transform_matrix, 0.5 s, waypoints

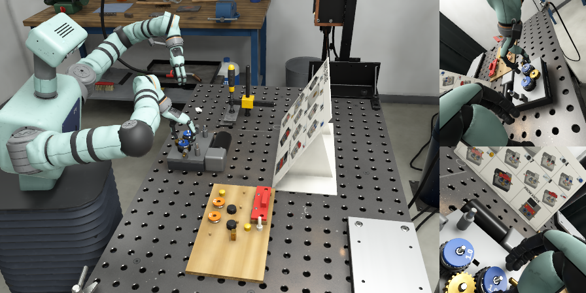R 491 1 100, 0 2 -100, 95 -30 0, 39, tips 12 12 105, 18 64 106, 4 63 105. L 468 248 192, 0 0 -100, -36 93 0, 35, tips 13 -16 104, 18 -63 105, 3 -63 105. Camera 640 -1134 814, -2 83 -55, 100 -1 -5
right matrix: 0.299 0.954 0.002 0.491 0.954 -0.299 0.023 0.001 0.023 -0.005 -1.000 0.100; gripper: 0.039; thumb: 0.012 0.012 0.105; index: 0.018 0.064 0.106; middle: 0.004 0.063 0.105
left matrix: -0.931 -0.364 -0.002 0.468 -0.364 0.931 -0.005 0.248 0.003 -0.004 -1.000 0.192; gripper: 0.035; thumb: 0.013 -0.016 0.104; index: 0.018 -0.063 0.105; middle: 0.003 -0.063 0.105

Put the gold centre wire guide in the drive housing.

right matrix: 0.299 0.954 0.003 0.525 0.954 -0.299 0.023 -0.083 0.023 -0.004 -1.000 0.130; gripper: 0.045; thumb: 0.013 0.010 0.104; index: 0.018 0.068 0.106; middle: 0.004 0.068 0.105
left matrix: -0.931 -0.364 -0.002 0.467 -0.364 0.931 -0.004 0.249 0.003 -0.003 -1.000 0.193; thumb: 0.013 -0.015 0.104
